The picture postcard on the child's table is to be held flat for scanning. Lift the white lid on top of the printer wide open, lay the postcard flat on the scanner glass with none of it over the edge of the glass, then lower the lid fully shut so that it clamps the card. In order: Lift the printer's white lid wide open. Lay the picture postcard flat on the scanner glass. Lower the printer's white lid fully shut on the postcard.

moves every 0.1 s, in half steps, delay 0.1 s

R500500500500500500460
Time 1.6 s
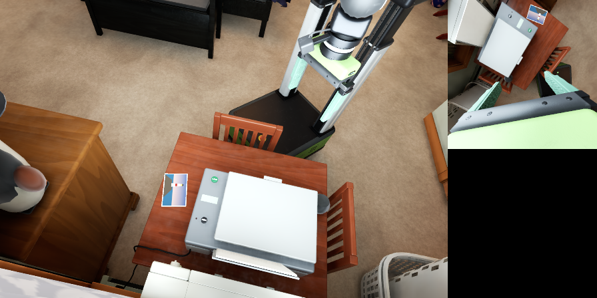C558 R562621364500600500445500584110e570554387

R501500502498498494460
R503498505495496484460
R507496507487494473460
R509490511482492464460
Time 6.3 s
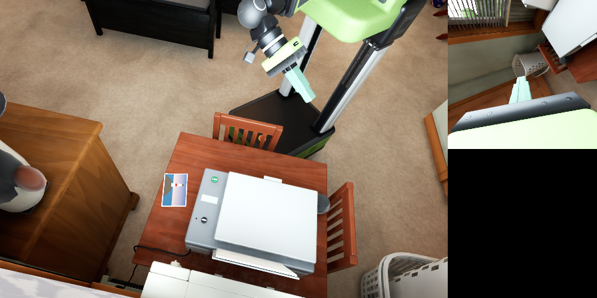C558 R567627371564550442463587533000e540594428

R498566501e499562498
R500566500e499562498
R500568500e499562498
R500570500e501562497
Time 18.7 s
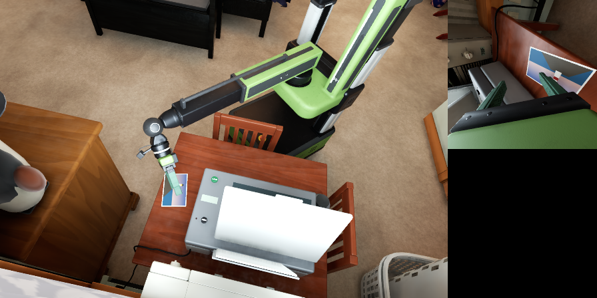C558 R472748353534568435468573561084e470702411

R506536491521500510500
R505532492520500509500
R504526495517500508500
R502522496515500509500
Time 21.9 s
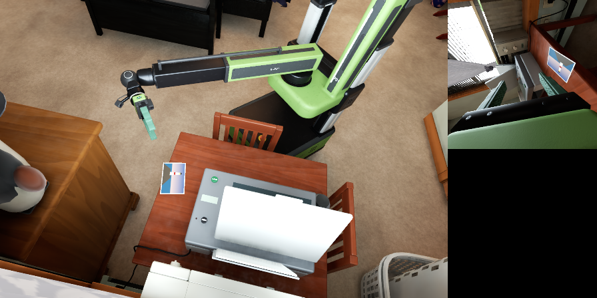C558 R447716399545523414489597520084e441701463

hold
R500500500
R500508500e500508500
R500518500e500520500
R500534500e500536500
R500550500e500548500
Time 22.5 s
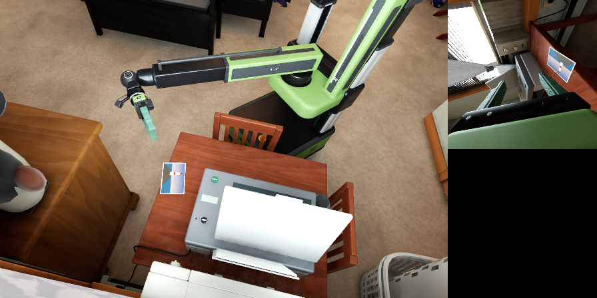C558 R447717399545522414490597520084e441702463

R500566500e502556499
R500576500e502562499
R500572500e502562499
R500570500497500499500e502562499
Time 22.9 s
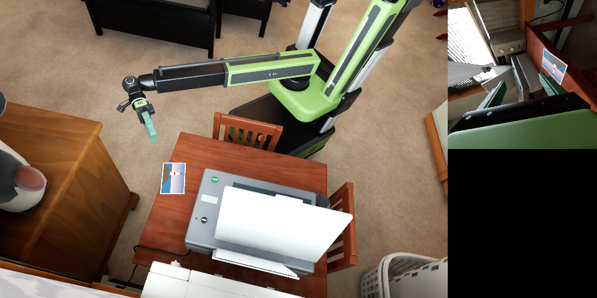C558 R447726399545523414490597521084e441710463

R500570500e500562500
R500568500e500562500
R500568500e500562500
R500568500e500562500
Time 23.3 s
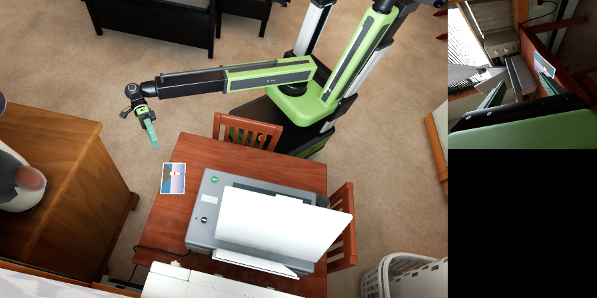C558 R447736399545524414489597521084e441720463

R500566500e500562500
R500566500e500562500
R500566500e500562500
R500564500e500562500
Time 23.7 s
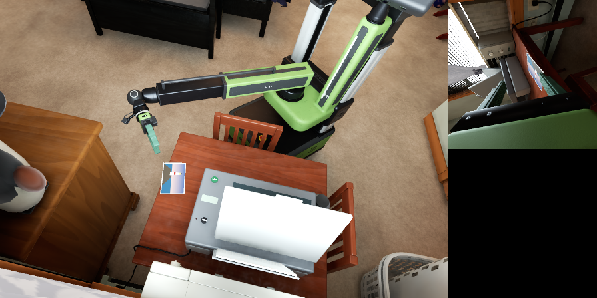C558 R447746399545524414489597521084e441730463

R500554500e498562501
R500540500e498546501
hold
hold
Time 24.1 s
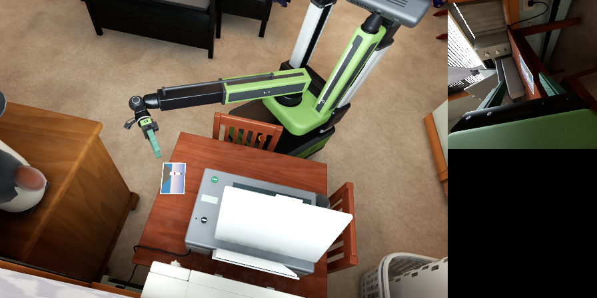C558 R447755399545522414490597520084e441740463

hold
hold
R506500491
R513498480
R519498466
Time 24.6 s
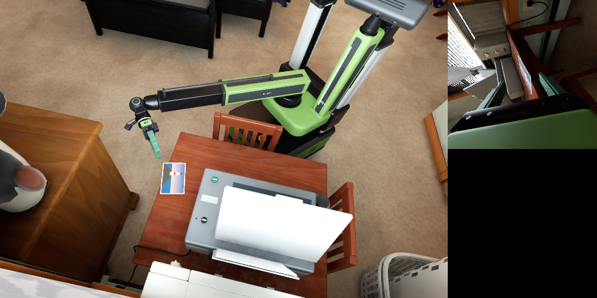C558 R447756399545522414490598520084e441741463

R522498460
R521498455
R523498454
R522498457
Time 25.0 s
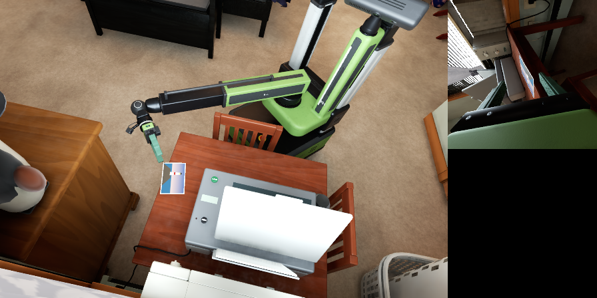C558 R450756393545522414490598519084e444741458

R519498464
R513498472
hold
hold
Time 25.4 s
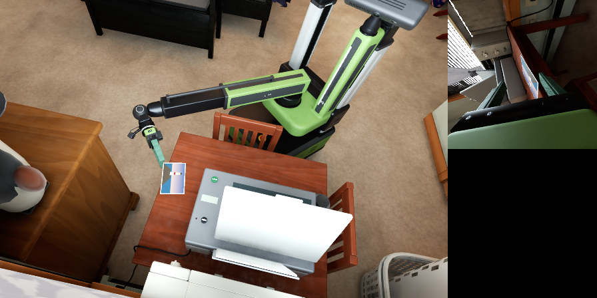C558 R453755387545522414490598519084e447741453

hold
hold
R500500500500502500460
R500500500500500500460
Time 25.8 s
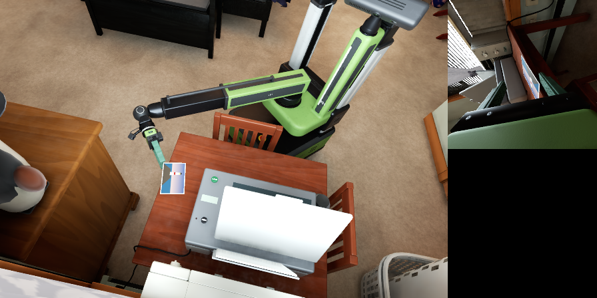C558 R454755386545522414490598519084e447741452

R500500500500500500460
R500500500500500500460
R500500500500500500460
R500500500500500500464
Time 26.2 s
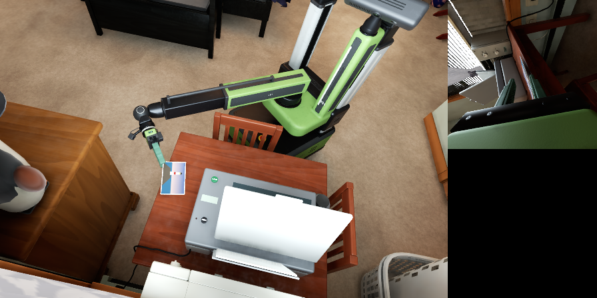C558 R454755386545522413490598519029e447741452

hold
hold
hold
hold
R500496500
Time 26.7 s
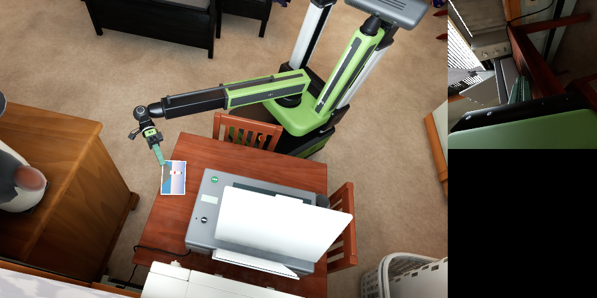C558 R454755386545522414490598519000e447741452

R500488500e501488502
R500474500e501474502
R500458500e501458502
R500444500e501448502
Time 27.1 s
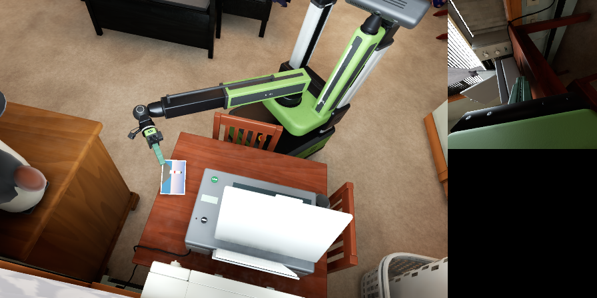C558 R454753386545522413490598519000e447740452

R500430500e501442502
R500424500e499438503
R500428500e501438502
R500428500e501438502
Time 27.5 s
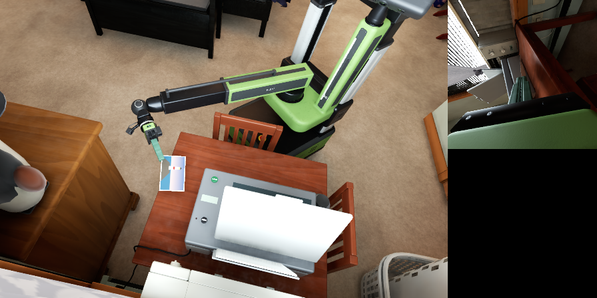C558 R454743386545520413491598518000e447731452

R500432500e501438502
R500430500e501438502
R500434500e501438502
R500434500e501438502
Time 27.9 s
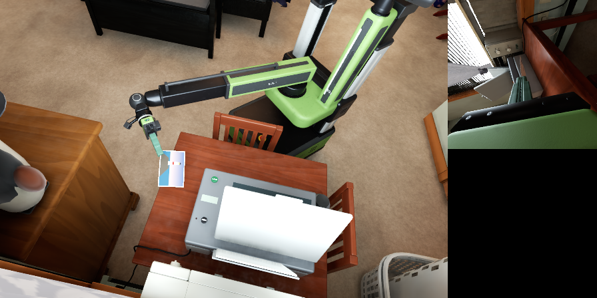C558 R454733386545520413491598518000e447721452

R500434500e501438502
R500432500e501438502
R500432500e501438502
R500434500e501438502
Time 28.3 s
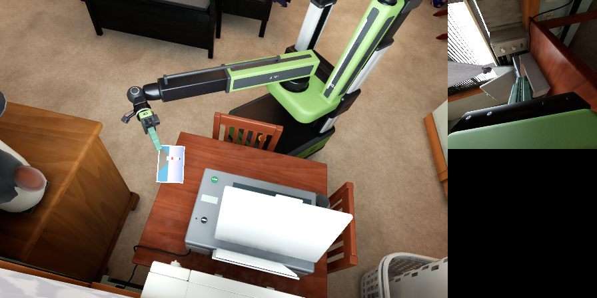C558 R454723386545520413491598518000e447711452

R500440500e503438501
R500452500e503446501
R500468500e503464501
hold
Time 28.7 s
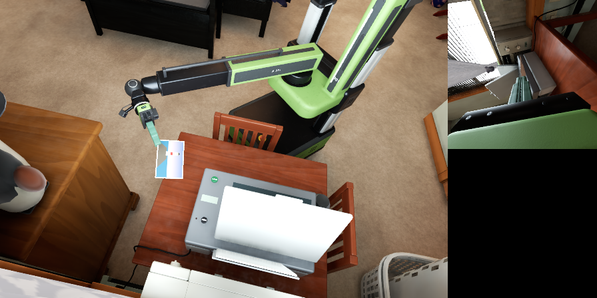C558 R454715386545521413490598519000e447701452

hold
hold
R503500498
R520494490497502499500
R541488478494504499500
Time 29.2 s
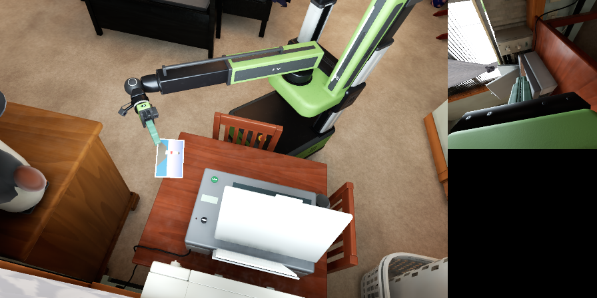C558 R454713386545522413490598519000e447699452

R573478462490508499500
R599472448488510496500
R619468437487510494500
R629468434488510493500
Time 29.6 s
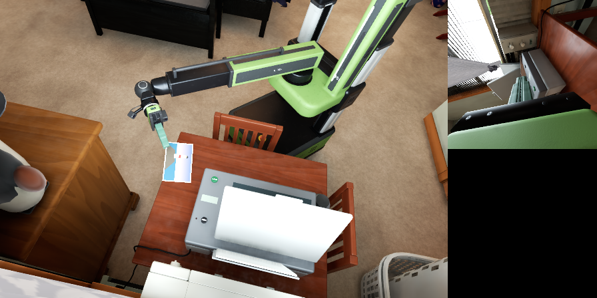C558 R465710380542517411492599515000e458699450

R634476430491510494500
R636484431494512494500
R635494429498512497500
R636502431501512497500
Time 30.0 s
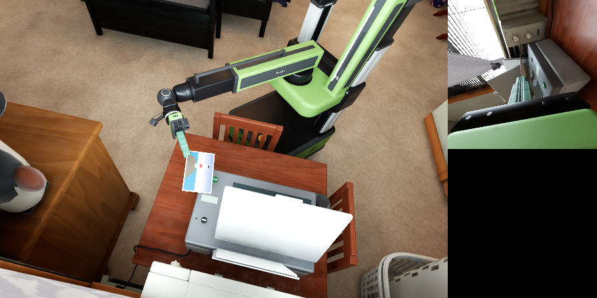C558 R486707369537512408496599511000e480699443

R635510429504512500500
R635516429507512500500
R635518429507510500500
R635520432508510502500
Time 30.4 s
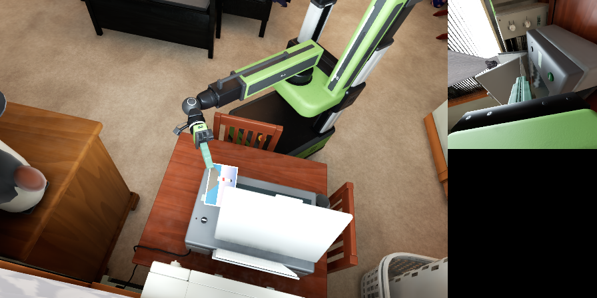C558 R507708358531514406497599514000e503699436

R635518432508508502500
R635518432507508503500
R633518433508506505500
R625520436508506505500
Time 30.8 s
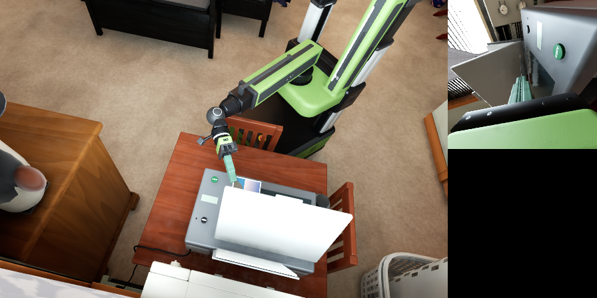C558 R528711347526518405497598518000e525699429

R602526448510504505500
R573536462514502507500
R542542480516502506500
R521542491518500505500
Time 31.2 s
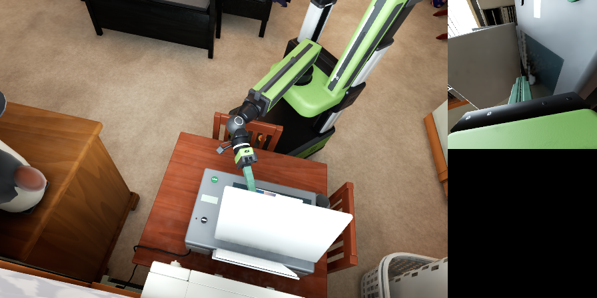C558 R543715339524525406494597524000e542699422

R508532497514500503500
hold
hold
hold
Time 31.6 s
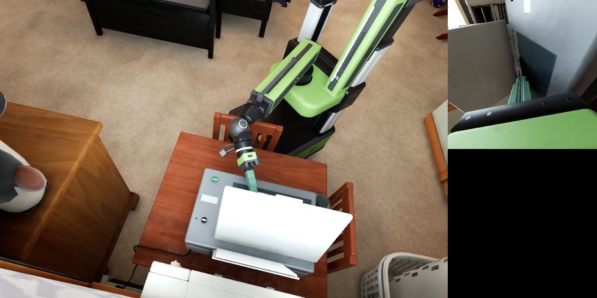C558 R545720338523531408492595530000e544699420

hold
hold
hold
R500504500501500502514
R500508500504500502500
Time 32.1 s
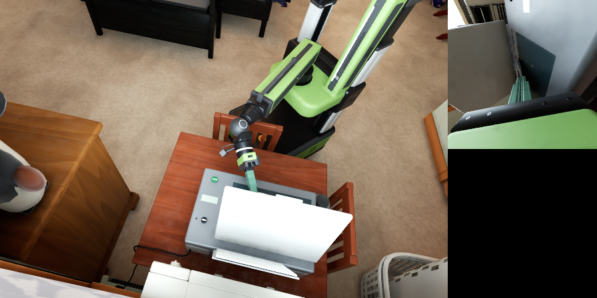C558 R545720338523532408492595531000e544699420

R500512500506500501500
R498512501506500501500
R491510515
R485504531
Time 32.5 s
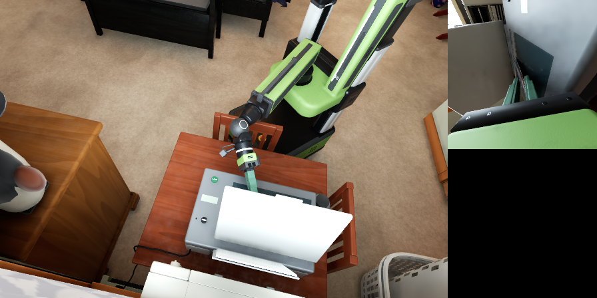C558 R545722338523534409491594533014e544699420

R478492547497500499500
R476476551489500498500
R480448535477500494500
R483420511466500491500
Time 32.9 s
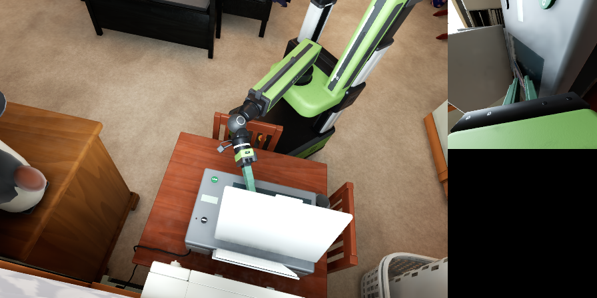C558 R542721344523533408492594532014e542699425

R492402472459500491500
R497394440454502492500
R501394416456502490500
R500400407457504489500
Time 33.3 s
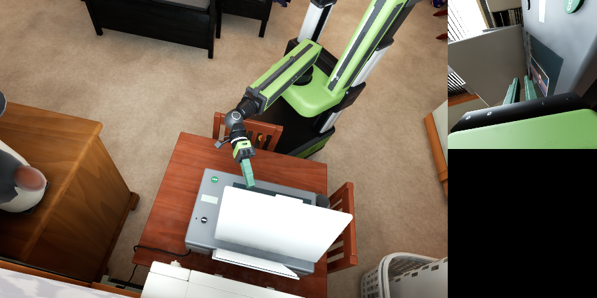C558 R540709343524514404496599514014e540699426

R499416417466504491500
R499434436473504491500
R500458460
R500476478491502497500
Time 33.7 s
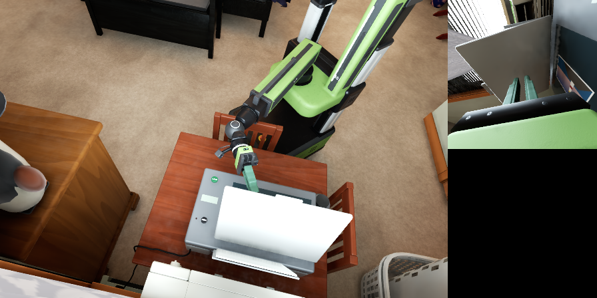C558 R540695330522495403500600495014e540699415

hold
hold
hold
hold
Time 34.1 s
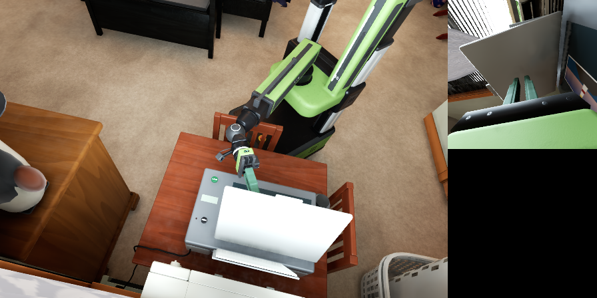C558 R540693327521490403502600491014e540699413

R500498500
R500492500e500494500
R500482500e500482500
R500466500e500466500
R500450500e500454500
R500434500e500444500
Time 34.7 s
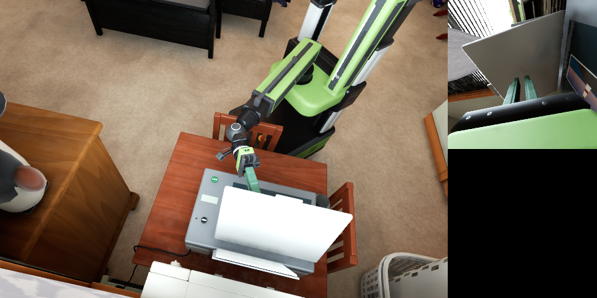C558 R540690327521490403502600490014e540697413

R500424500e500438500
R500424500e500438500
R500426500e500438500
R500430500e500438500
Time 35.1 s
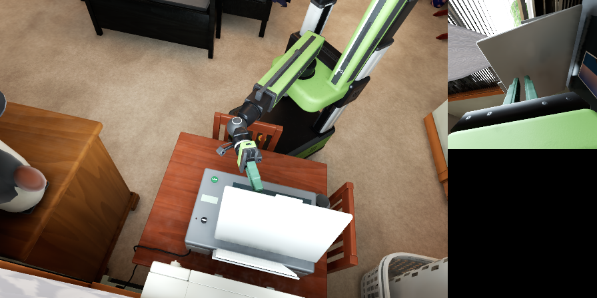C558 R540680327521489403502599489014e540688413

R500430500e500438500
R500432500e500438500
R500432500e500438500
R500432500e500438500
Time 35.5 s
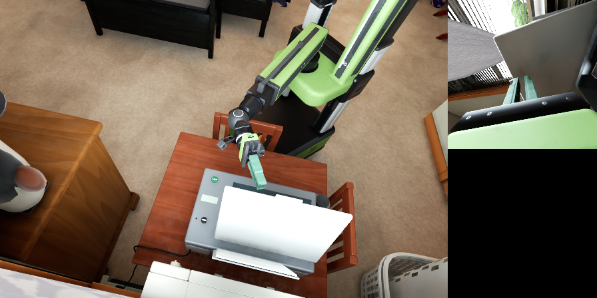C558 R540670327521489403502599489014e540678413

R500432500e500438500
R500434500e500438500
R500438500e500438500
R500446500e500438500
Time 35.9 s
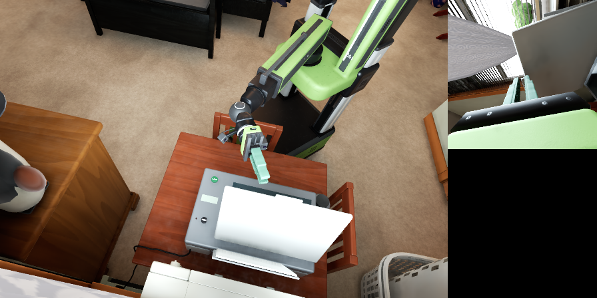C558 R540660327521489403502599489014e541668413

R500460500e500452500
R500476500
hold
hold
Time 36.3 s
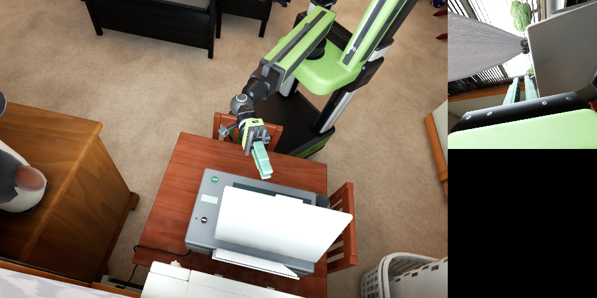C558 R540653327521490403502600491014e541659413

hold
R495498482500500500486
R490498459
R484500427
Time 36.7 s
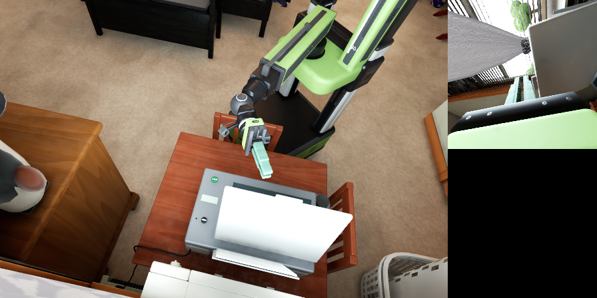C558 R540652326521490403502600490002e540659413

R479502402
R478502388
R476506389503500501500
R483514415506500501500
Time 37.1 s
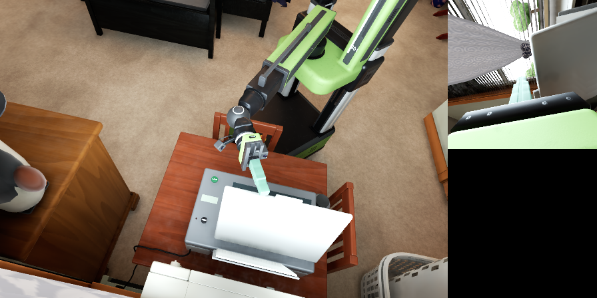C558 R537653312522490403502600491000e537659400

R489524450511500502500
R497528492511500502500
R505530526514500503500
R510530548512500504500
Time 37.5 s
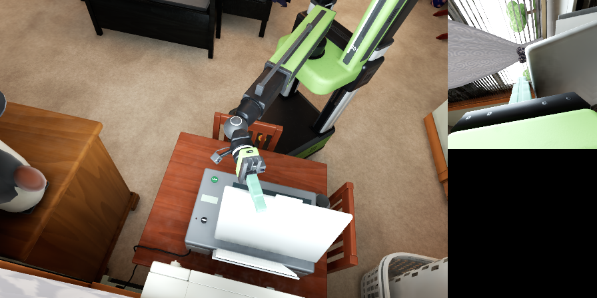C558 R535656304522495403501600495000e534659390

R513530561514500503500
R514540574517500504500
R518550586521500503500
R520564597528500506500
